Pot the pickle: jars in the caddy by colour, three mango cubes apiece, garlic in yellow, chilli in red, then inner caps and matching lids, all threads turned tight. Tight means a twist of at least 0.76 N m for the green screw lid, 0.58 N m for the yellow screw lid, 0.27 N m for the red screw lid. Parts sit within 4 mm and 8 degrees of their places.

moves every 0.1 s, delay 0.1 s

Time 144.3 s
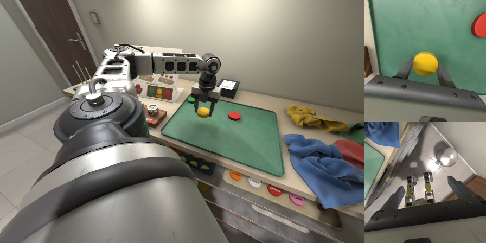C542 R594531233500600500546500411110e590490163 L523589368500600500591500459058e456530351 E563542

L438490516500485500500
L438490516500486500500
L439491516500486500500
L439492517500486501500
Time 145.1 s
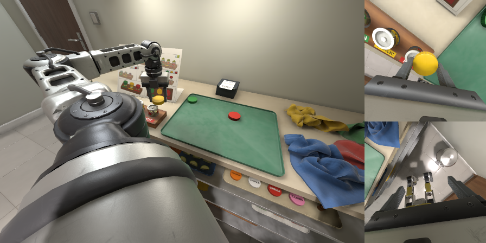C542 R594531233500600500546500411110e590490163 L470582382501600500600499501058e423530329 E563542

L443501515500489501500e489501486
L450504513500490500500e492501489
L466509509500493500500
L484511505500496501500
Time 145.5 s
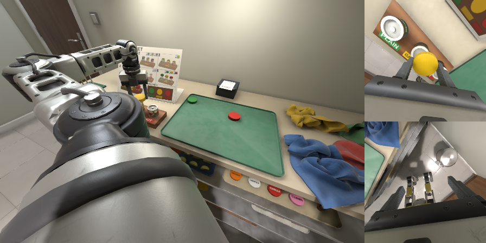C542 R594532233500600500546500411110e590490162 L447583388501600500599499516058e418531323 E563542

L495507502
hold
L500500500
hold
hold
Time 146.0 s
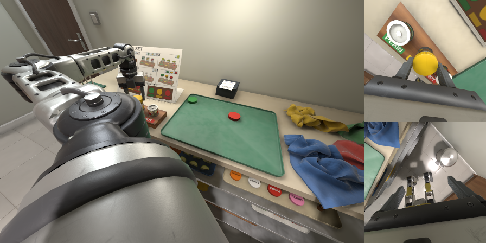C542 R594532233500600500546500411110e590490162 L445586389500600500598500518058e417531322 E563542

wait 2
L500501499506500501500
L501502498512500502500
L500503497512500502500
L501504498509500501500
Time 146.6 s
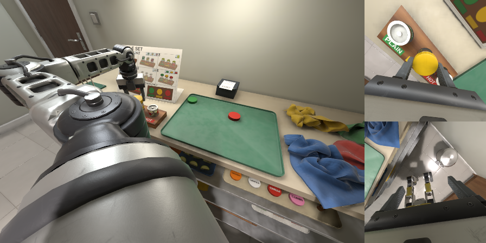C542 R594532233500600500546500411110e590490163 L445586388498599511598500518058e415531319 E563542

L501505500505500500500
L500505500502500500500
L500503502
L499501504
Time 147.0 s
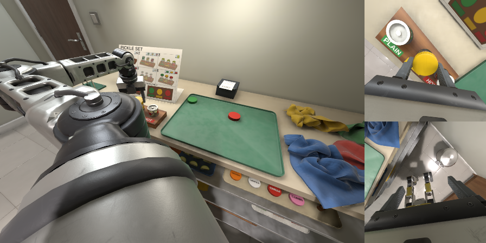C542 R594532233500600500546500411110e590490162 L445588388497598517598500518058e413531315 E563542

L499501504
L499501503
L500501502496500499500
L500502501492500498500e507502512
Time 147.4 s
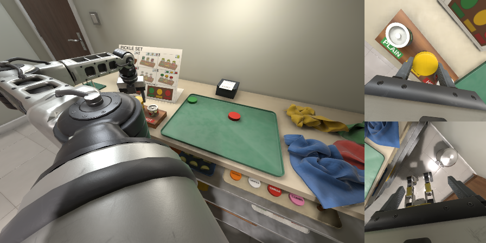C542 R594532233500600500546500411110e590490163 L444589389497599516598500518058e413531316 E563542

L500502500490500498500
L501503500490500499500
L501503499493500499500
L500504498
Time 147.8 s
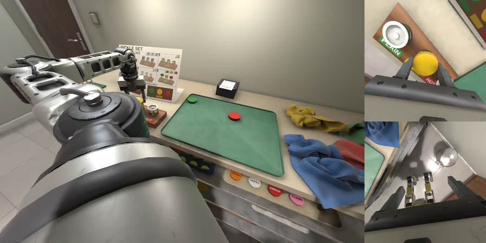C542 R594532233500600500546500411110e590490162 L445590389499600502598500518058e417531321 E563542

L499504498499500500500
L500504499
hold
hold
